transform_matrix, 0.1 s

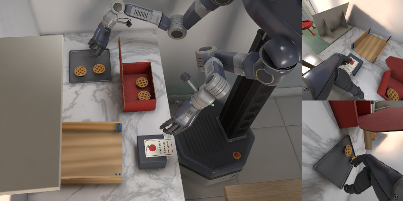R 629 -332 78, 61 -27 -75, 23 96 -15, 68, tips 15 5 124, 24 88 125, 7 88 125, -10 40 66, -21 40 60. L 430 192 216, 20 -50 -84, -70 -68 23, 96, tips 15 12 123, 21 -106 124, 4 -106 125, -13 -107 122, -28 -104 102. Base. Camera 758 767 1321, -21 -50 -84, -95 30 6
right matrix: -0.758 0.231 0.610 0.629 0.078 0.961 -0.266 -0.332 -0.648 -0.154 -0.746 0.078; gripper: 0.068; thumb: 0.015 0.005 0.124; index: 0.024 0.088 0.125; middle: 0.007 0.088 0.125; ring: -0.010 0.040 0.066; little: -0.021 0.040 0.060
left matrix: 0.684 -0.700 0.204 0.430 -0.544 -0.676 -0.496 0.192 0.486 0.228 -0.844 0.216; gripper: 0.096; thumb: 0.015 0.012 0.123; index: 0.021 -0.106 0.124; middle: 0.004 -0.106 0.125; ring: -0.013 -0.107 0.122; little: -0.028 -0.104 0.102
base: 0.000 0.000 0.000

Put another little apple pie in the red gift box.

right matrix: -0.775 0.101 0.624 0.626 0.017 0.990 -0.139 -0.296 -0.632 -0.097 -0.769 0.090; ring: -0.010 0.040 0.065
left matrix: 0.684 -0.701 0.205 0.430 -0.544 -0.676 -0.497 0.192 0.487 0.228 -0.843 0.216
